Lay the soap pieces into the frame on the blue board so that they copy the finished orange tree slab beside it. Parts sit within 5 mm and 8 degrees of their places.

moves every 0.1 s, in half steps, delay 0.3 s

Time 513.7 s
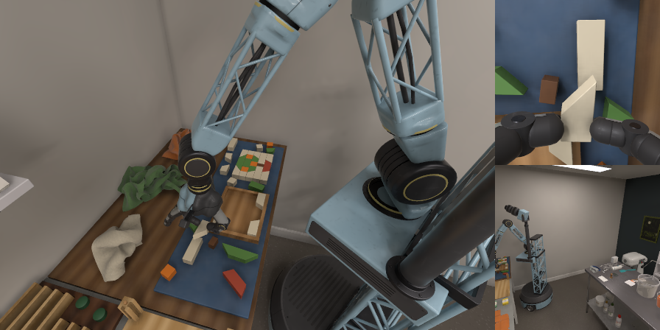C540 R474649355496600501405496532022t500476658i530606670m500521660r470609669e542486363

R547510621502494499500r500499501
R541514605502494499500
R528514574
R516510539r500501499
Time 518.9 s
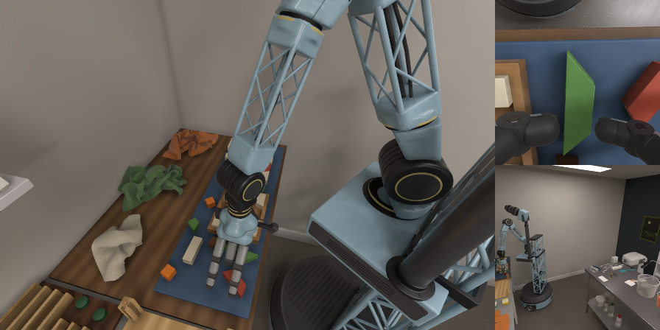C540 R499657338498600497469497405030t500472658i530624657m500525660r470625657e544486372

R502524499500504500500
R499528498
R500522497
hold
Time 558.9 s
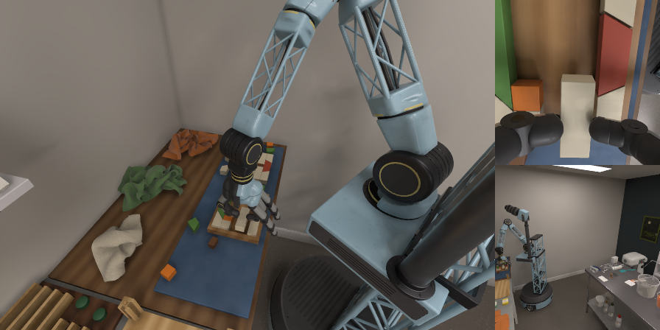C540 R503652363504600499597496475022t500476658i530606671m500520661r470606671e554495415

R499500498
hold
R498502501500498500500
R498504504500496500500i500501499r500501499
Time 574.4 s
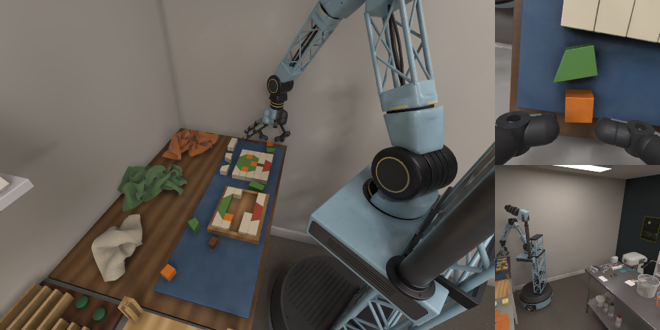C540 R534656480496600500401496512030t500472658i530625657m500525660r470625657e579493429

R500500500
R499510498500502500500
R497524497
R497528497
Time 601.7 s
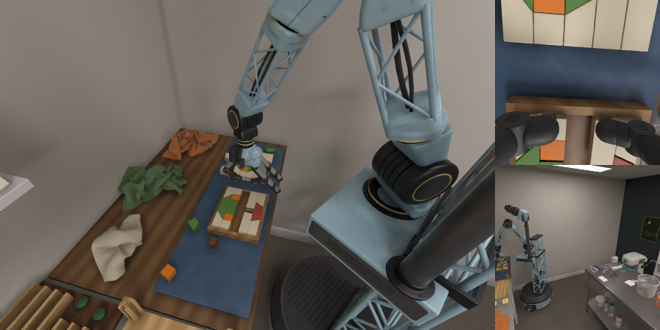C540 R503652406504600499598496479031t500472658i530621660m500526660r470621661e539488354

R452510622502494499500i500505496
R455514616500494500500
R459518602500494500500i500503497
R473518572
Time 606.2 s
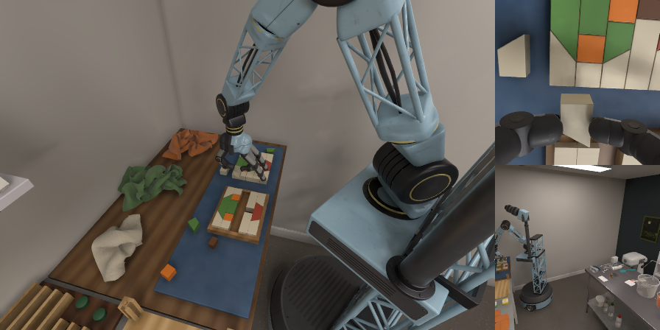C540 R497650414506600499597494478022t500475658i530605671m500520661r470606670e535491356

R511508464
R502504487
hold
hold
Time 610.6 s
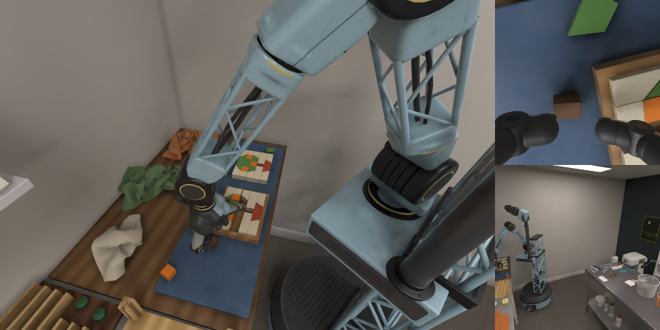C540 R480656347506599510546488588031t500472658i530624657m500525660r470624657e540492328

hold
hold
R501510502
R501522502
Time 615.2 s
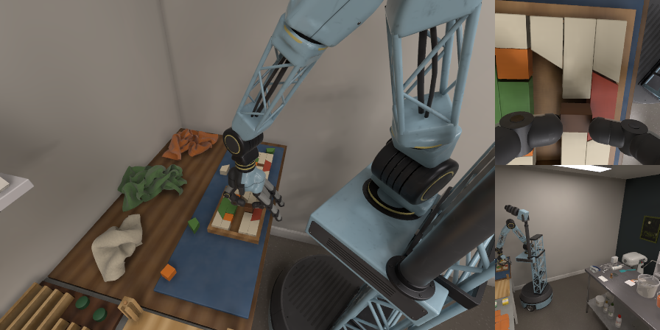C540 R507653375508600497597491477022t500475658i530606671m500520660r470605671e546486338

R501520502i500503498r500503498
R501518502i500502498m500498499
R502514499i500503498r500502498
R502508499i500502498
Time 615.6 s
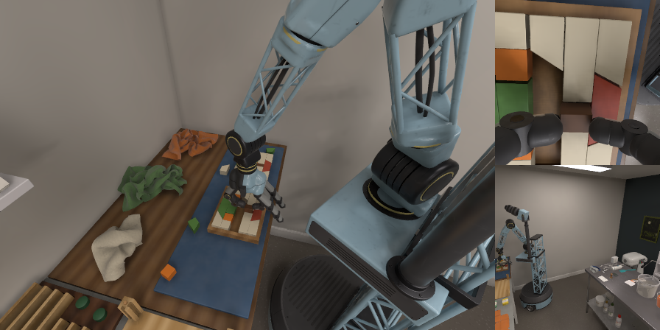C540 R507656375507600498597493477022t500475658i530611668m500520660r470610668e545486339

R503504500
hold
hold
hold
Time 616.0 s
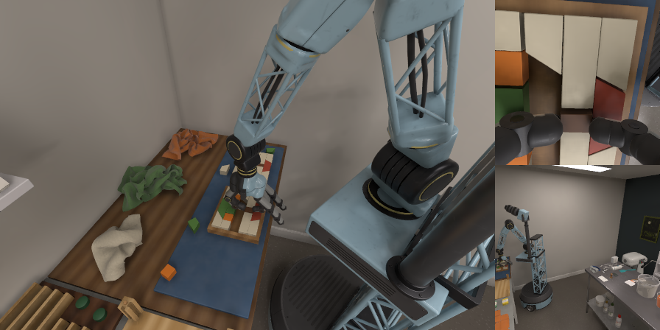C540 R508659375507600498597493477022t500475658i530614666m500520660r470612666e542488339

Rt500501500m500499500
R502500499t500501500m500499500
Rt500499500m500501500
hold
Rt500498500m500502500
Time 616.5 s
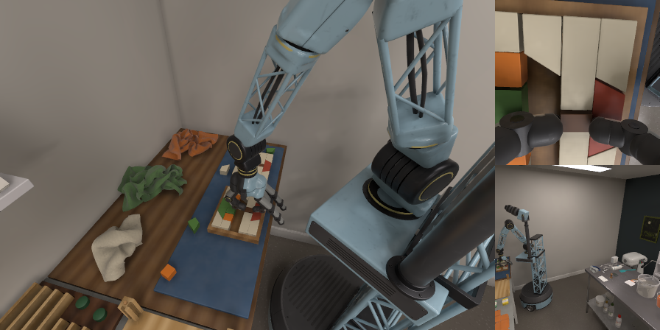C540 R508659375507600497597493477022t500475658i530613666m500520660r470613666e542488339

Rt500498500m500502500
Rt500497500i500502498m500505500r500503498
Rt500499500i500507495m500504500r500507495
Ri500508494r500509494
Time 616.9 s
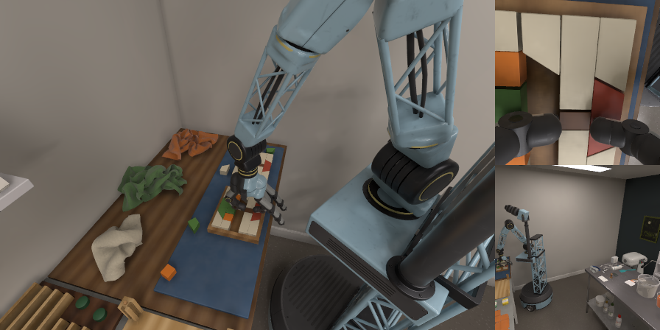C540 R508659375507600497597493477024t500474658i530613665m500521660r470613666e542488339

R500492500i500507495r500508494
R500482503500498500500i500505496r500505496
R497470508500488500500
R492466518500472500500i500502498r500501499
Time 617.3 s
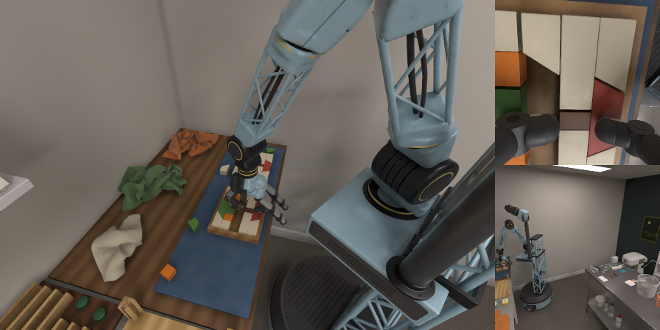C540 R508659375507600497597493477030t500472658i530620661m500525660r470621660e542488339

R484474533500448500500
R478484548500428500500
R476494558500414500500
R473498561500408500500
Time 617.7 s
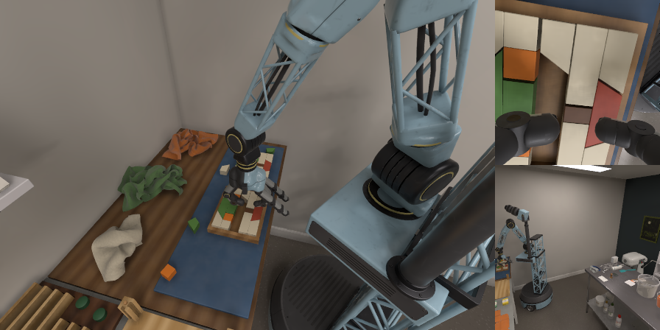C540 R507653377507600498599493491030t500472658i530624657m500526660r470624658e546485340

R473500561500406500500
R473502561500406500500
R475502562498406501500
R475500562498408501500
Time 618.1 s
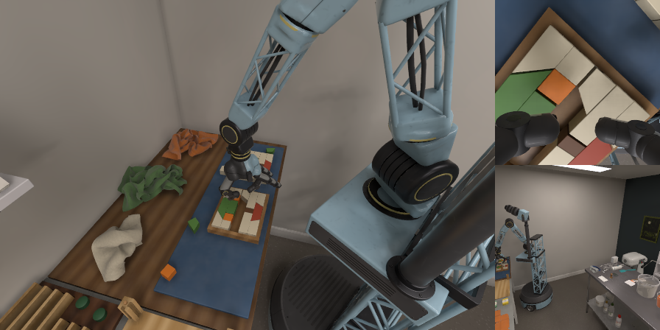C540 R501652389506600502586493550030t500472658i530624657m500526660r470624657e545485349

R473498561498408501500
R475500556500410500500
R476500558498410501500
R475500559498412501500
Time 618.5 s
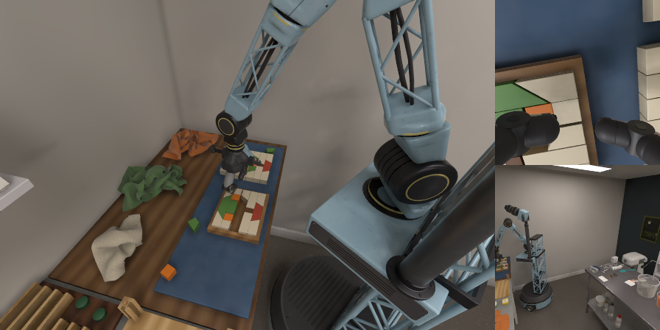C540 R496652402503600505536494593030t500472658i530624657m500526660r470624657e544485362

R476500561498412501500
R476500558498412501500
R475502559498410501500
R475506559500410500500
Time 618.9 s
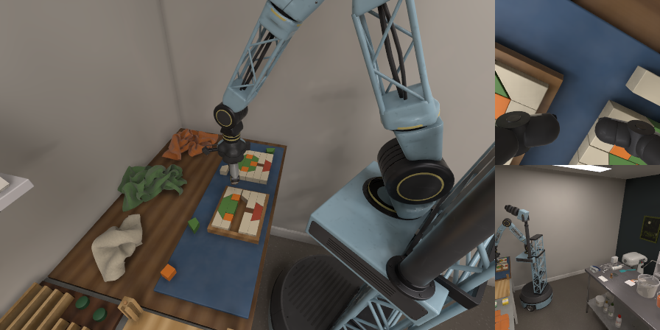C540 R490652414499600505473495596030t500472658i530624657m500526660r470624657e544486376

R475514556499414498500
R477518552499420498500
R483520544498438501500
R490516528498460501500
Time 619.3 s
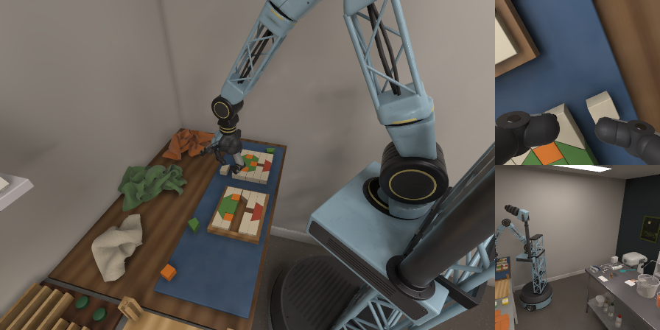C540 R484653425497600503420496560030t500472658i530624657m500526660r470624657e546489392

R496510511500482500500
R498504504501494502500
hold
hold
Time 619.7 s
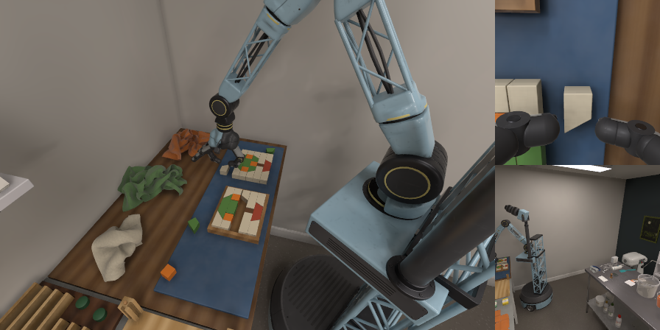C540 R481656433497600501403497525030t500472658i530624657m500526660r470624657e546494405

hold
R500512497
R502524499
R502528499
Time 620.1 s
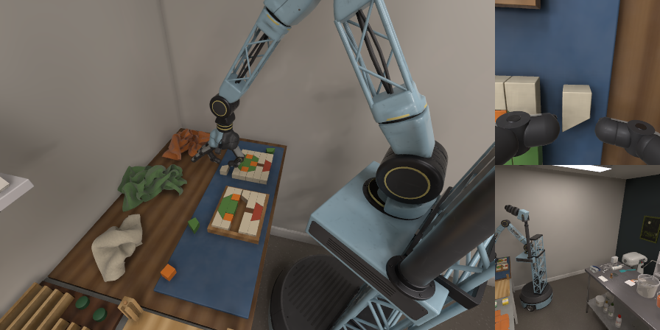C540 R481657433496600501403496524030t500472658i530624657m500526660r470624657e546494406

R500522500
hold
hold
R501504502500500500500
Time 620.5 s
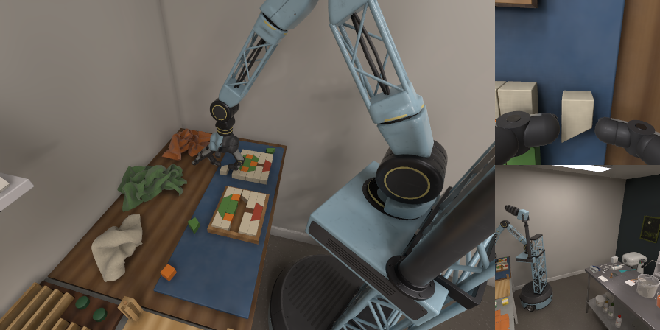C540 R481661433496600501403496524030t500472658i530624657m500526660r470624657e544496407

hold
hold
R500504500t500499501
hold
R500504497
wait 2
R500504500
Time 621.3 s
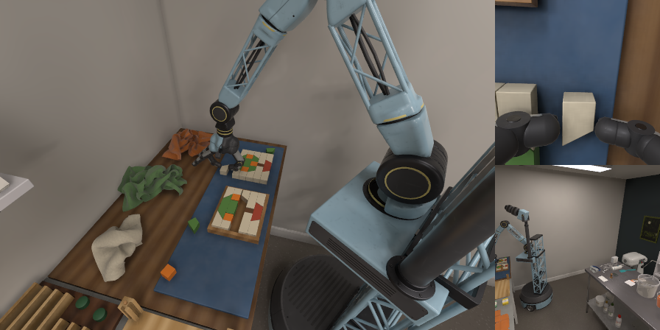C540 R481662433497600501403496524030t500473657i530624657m500526660r470624657e543497407

Rt500501501m500498500
Rt500505501m500495500
Rm500495500
Rt500504500m500495500
Rt500503500m500500499
Rt500499500m500498499
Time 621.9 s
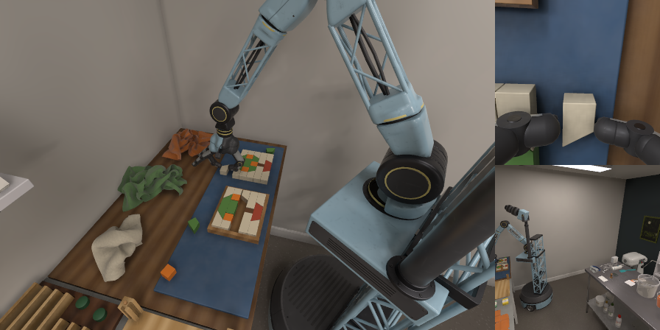C540 R481662433497600501403496524027t500474658i530624657m500524660r470624657e543497407

Rt500500499i500496503m500496498r500496503
Ri500495505r500494505
Ri500495505m500496499r500492506
Ri500493505r500492506
Ri500495504m500497499r500493505
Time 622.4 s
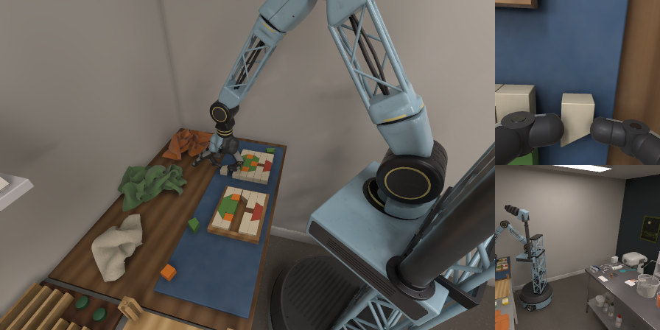C540 R481662433496600501403496524022t500476658i530622658m500521660r470622659e543497407

R500500500t500502499i500496503r500495504
R500488500i500493505m500496499r500495503
R502470499i500494504r500495503
R504450489i500495503r500495503
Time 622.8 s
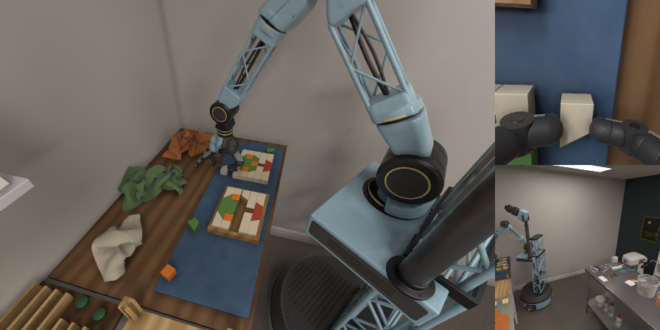C540 R481662433496600501403496524022t500475657i530616664m500521660r470613666e543497407

R506442473t500503499i500496502
R511452437i500496502
R516468403
R521484375
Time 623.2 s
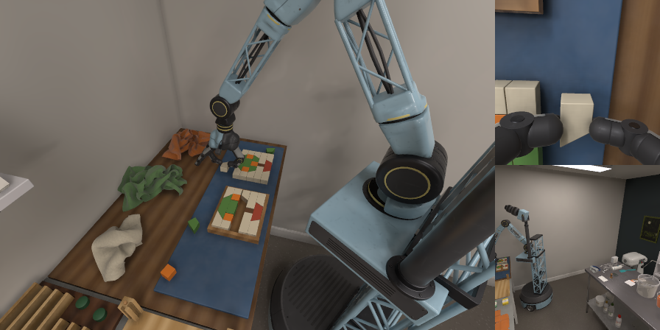C540 R481655431496600501403496524022t500475658i530609669m500520660r470608669e546494405

R525494364
R526500360499500498500
R526500360
R526502360
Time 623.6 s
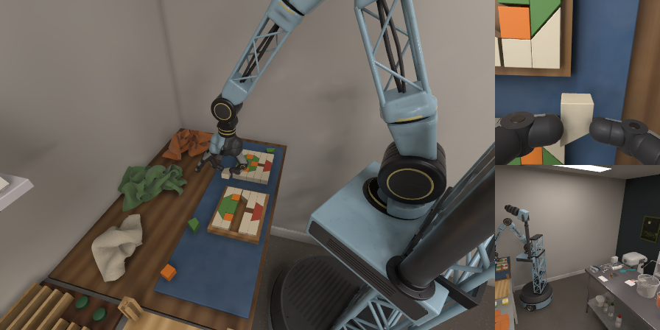C540 R486649411496600502403496524022t500476658i530606670m500521660r470606670e551486393

R526506360499500498500
R524510370
R520514387
R515512423
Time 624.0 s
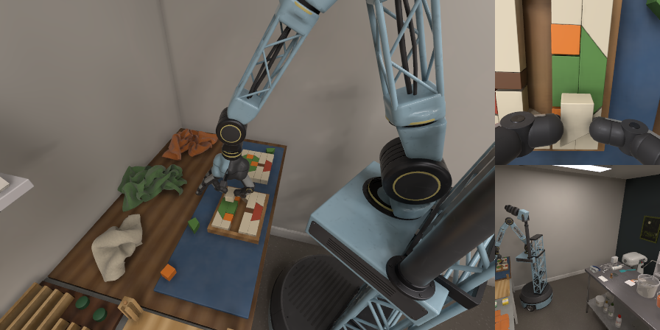C540 R491650382496600502403496524022t500476658i530606670m500521660r470606670e553482378

R510510457
R505506485
hold
hold
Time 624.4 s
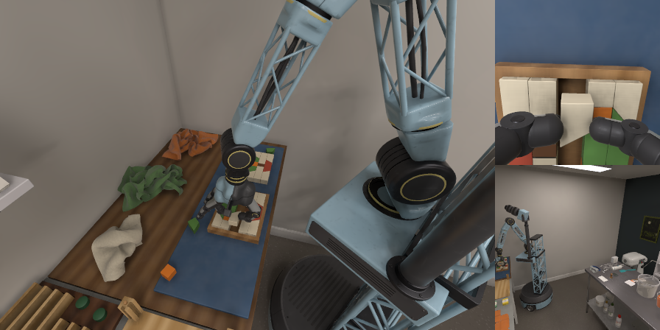C540 R495652362497600502403496524022t500476658i530606670m500521660r470606670e552481366

R498498501
hold
R500500500500500503500
R502502499t500502499i500501500
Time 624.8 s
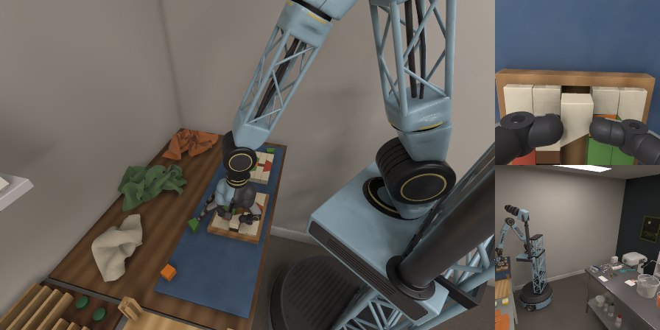C540 R496653361497600501403497524022t500476658i530606670m500521660r470606670e551481365

R502504499500500503500r500501499
R500506500501500502500i500502499r500502499
R500512500t500502500
R500518500
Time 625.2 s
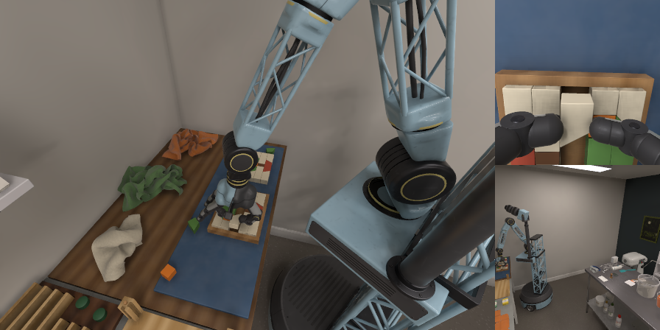C540 R496653361496600501403495524022t500476658i530607670m500520660r470606670e551481365

R501522502i500501499r500501499
R501520502t500502499i500501499
R502514499r500501499
R500510497i500501499
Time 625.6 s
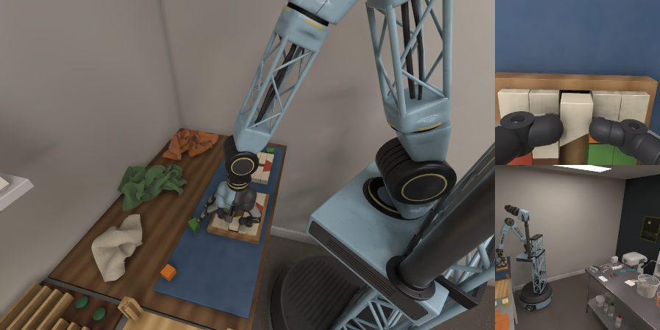C540 R496656361495600502403495524022t500475658i530608669m500520660r470608669e549482364

hold
R499502498
hold
R500500500
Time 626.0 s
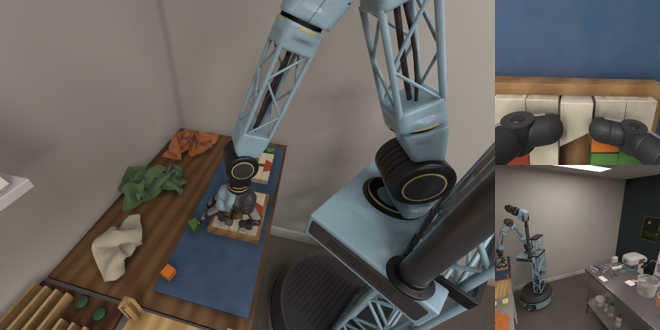C540 R496659361495600502403495524022t500475658i530609668m500520660r470609668e546484364

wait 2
Rt500501499m500498499
R500502500t500499500m500499500
Rm500501500
hold
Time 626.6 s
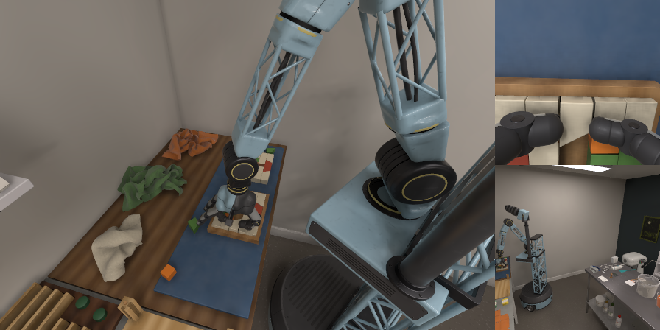C540 R496659361495600502403495524022t500475658i530609668m500520660r470609668e545484363

Rt500498501m500502500
Rt500497500m500502500
Rt500495501m500504500
Rt500494501
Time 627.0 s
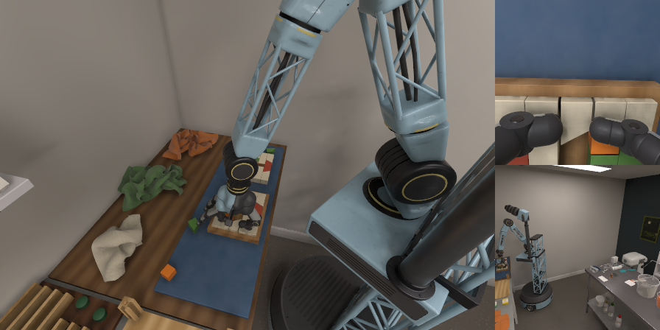C540 R496659361495600502403495524023t500475658i530609668m500521660r470609668e545484363

R502492499
R500484500500498500500t500495501
R489472502500490500500t500499500i500504498m500501500r500504498
R474468504500480500500t500502500i500509494r500509494
R446472505500462500500i500510493r500511492
